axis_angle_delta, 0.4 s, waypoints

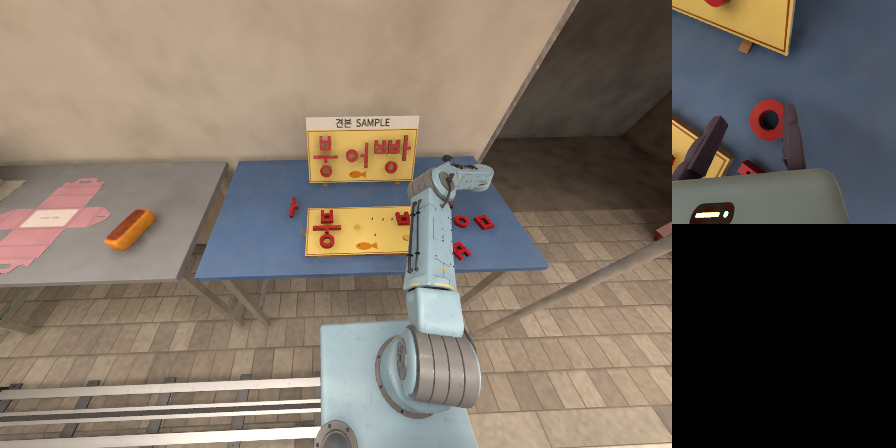R 736 -278 862, 62 44 -65, 58 -82 -1, 65. Camera 16 180 1515, 62 -3 -78, -6 -100 0

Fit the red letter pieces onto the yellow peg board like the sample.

position: 0.2 0.1 -4.3; rotation: -0.38 -0.21 -0.90 0.5
